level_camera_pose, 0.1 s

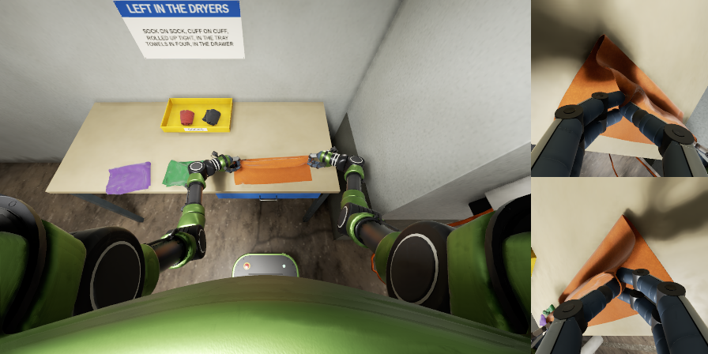R 239 878 537, -47 81 35, 68 58 -44, 0, tips 0 -3 145, 12 5 147, -12 1 147. L -149 878 514, 44 81 38, 66 -58 48, 0, tips 0 9 145, 12 -3 146, -12 -3 146. Base. Head 0 63. Camera 1784, 0 89 45, 100 0 0
R560719384453581535568558456000t500500500i500500500m500500500 L463720379544581538566442548000t500500500i500500500m500500500 B500500500 E500500

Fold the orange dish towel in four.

R560724380452584527574555461000t500523486i500481490m500481489 L463724374545584530571446545000t500479488i500516492m500517491
